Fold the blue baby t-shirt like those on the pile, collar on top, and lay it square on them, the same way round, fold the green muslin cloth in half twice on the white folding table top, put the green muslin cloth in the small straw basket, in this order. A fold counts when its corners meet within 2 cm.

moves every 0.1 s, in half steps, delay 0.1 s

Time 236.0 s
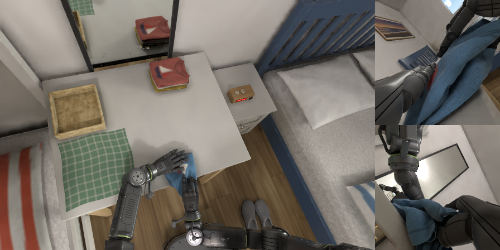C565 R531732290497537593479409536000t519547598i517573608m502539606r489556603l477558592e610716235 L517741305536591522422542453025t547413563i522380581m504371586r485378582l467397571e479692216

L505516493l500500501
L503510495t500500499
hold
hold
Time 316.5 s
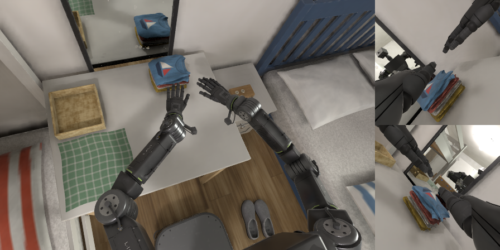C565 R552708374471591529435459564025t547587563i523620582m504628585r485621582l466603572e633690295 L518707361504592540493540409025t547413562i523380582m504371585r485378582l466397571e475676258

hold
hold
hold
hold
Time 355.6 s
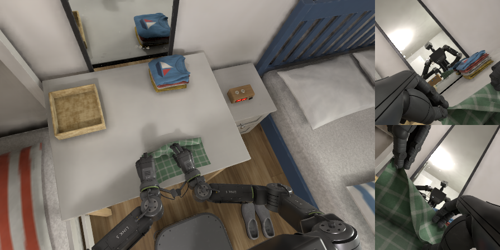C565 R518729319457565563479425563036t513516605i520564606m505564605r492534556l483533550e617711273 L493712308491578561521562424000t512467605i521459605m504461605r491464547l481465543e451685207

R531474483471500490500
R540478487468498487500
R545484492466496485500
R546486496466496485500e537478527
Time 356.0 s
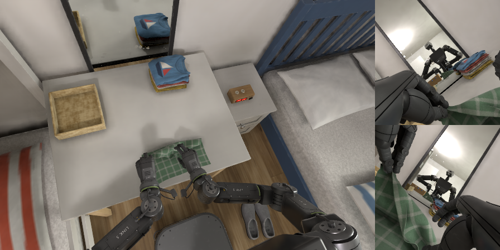C565 R523725316462577551475438574039t513514605i520566605m505565605r492534556l483533550e621710273 L493712308491578561521562424000t512467605i521459605m504461605r491464547l481465543e451685207

R543490500466496485500
R538492504468496485500
R534494507468496485500
R528496508467498483500
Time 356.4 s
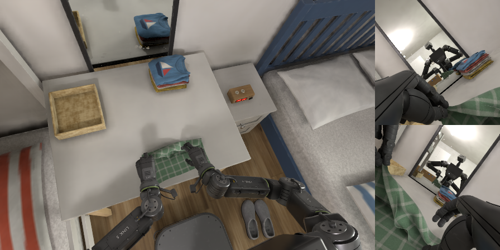C565 R530724316467587536469454583039t513514605i520566605m505565605r492534556l483533550e627707278 L493712308491578561521562424000t512467605i521459605m504461605r491464547l481465543e451685207

R525500511467498483500
R521504510467498481500
R521506510469498480500
R516508507471498482500e492476537
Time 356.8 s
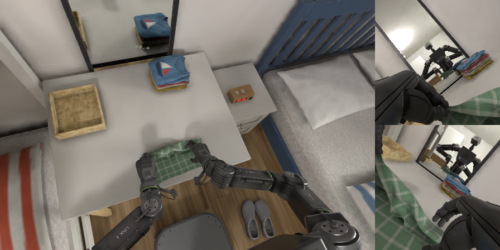C565 R535725317478596516464476590039t513514605i520566605m505565605r492534556l483533550e628703282 L493712308491578561521562424000t512467605i521459605m504461605r491464547l481465543e451685207

R512508506476498485500e499452558
R509508504482498486500e502444563
R509506504487500489500e502448553
Re501468533
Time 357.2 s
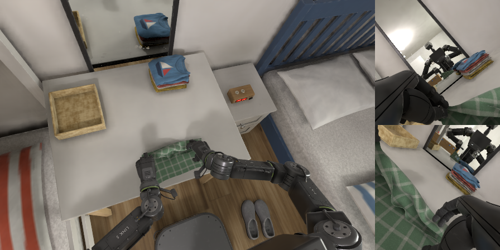C565 R537727318486599503461492592039t513514605i520566605m505565605r492534556l483533550e627697290 L493712308491578561521562424000t512467605i521459605m504461605r491464547l481465543e451685207

R504500501495500497500
hold
hold
hold
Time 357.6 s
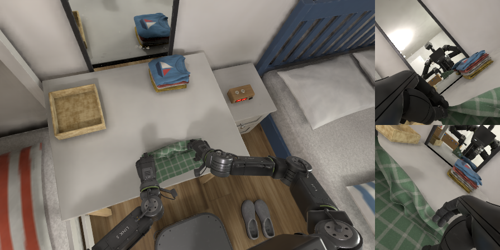C565 R537727318489599500461495592039t513514605i520566605m505565605r492534556l483533550e628693294 L493712308491578561521562424000t512467605i521459605m504461605r491464547l481465543e450685207

R501500496
R503500493498500500500e501492506
R504502491498500498500e501484514
R504504489495502497500e501474520
R506508488495502497500e499472523
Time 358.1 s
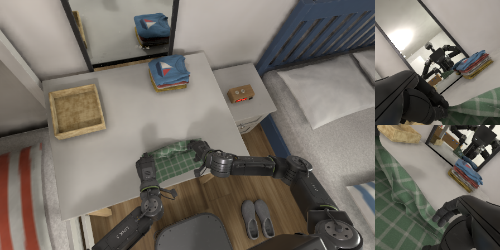C565 R538727317489599500461496592039t513514605i520566605m505565605r492534556l483533550e628692295 L493712308491578561521562424000t512467605i521459605m504461605r491464547l481465543e450685207

R505510487493502495500e499470523
R506514488e498476519
R504516491495502497500e497482515
R502516500e496486511
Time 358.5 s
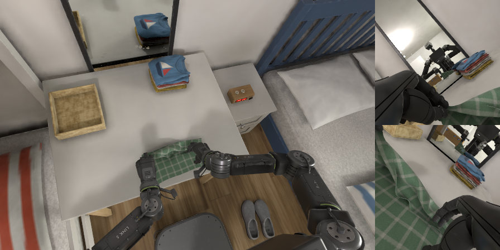C565 R538729315491600497462500592039t513514605i520566605m505565605r492534556l483533550e628688298 L493712308491578561521562424000t512467605i521459605m504461605r491464547l481465543e451685207

R499516506498500498500e494488512
R497514513e494492508
R495512513e493496506
R495508515
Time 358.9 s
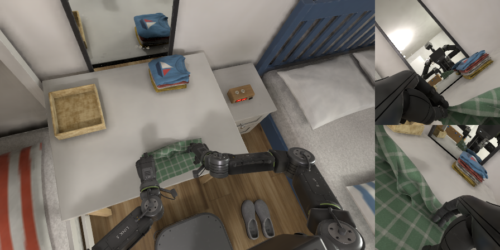C565 R538732316492600495462502593039t513514605i520566605m505565605r492534556l483533550e627686300 L493712308491578561521562424000t512467605i521459605m504461605r491464547l481465543e450685207

R496504517
R494502518
R494500520
R496500517
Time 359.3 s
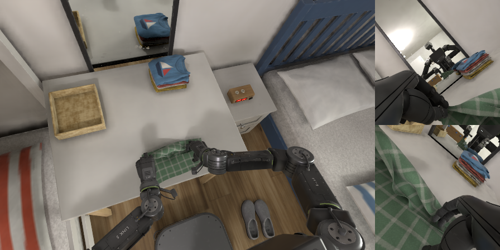C565 R537733319492600495462502592039t513514605i520566605m505565605r492534556l483533550e626685301 L493712308491578561521562424000t512467605i521459605m504461605r491464547l481465543e450685207

R497498515
R498498511
R497498507
hold
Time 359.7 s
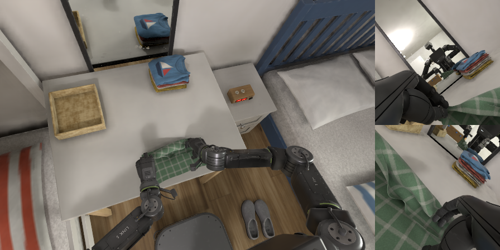C565 R536733322492600495462502592039t513514605i520566605m505565605r492534556l483533550e625685301 L493712308491578561521562424000t512467605i521459605m504461605r491464547l481465543e450685207

R500498502
hold
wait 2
R502500500
R502504500
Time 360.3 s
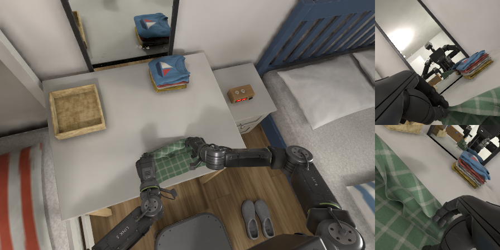C565 R536733323492600495462502592039t513514605i520566605m505565605r492534556l483533550e625685301 L493712308491578561521562424000t512467605i521459605m504461605r491464547l481465543e450685207

R500506500
hold
R500504498
hold
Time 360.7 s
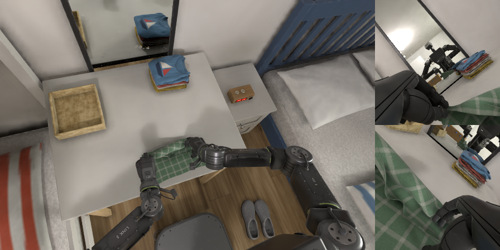C565 R536734323492600495462502593039t513514605i520566605m505565605r492534556l483533550e624685301 L493712308491578561521562424000t512467605i521459605m504461605r491464547l481465543e450685207

R502502498
R502502498
hold
R502504498
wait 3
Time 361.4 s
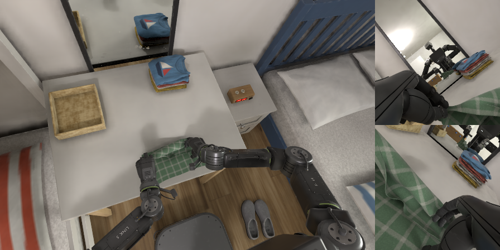C565 R536735323492600495462501593039t513514605i520566605m505565605r492534556l483533550e624685301 L493712308491578561521562424000t512467605i521459605m504461605r491464547l481465543e450685207

R502500500494502499500
R500500500489502498500
R500498500487502497500
R500500500489500496500
hold
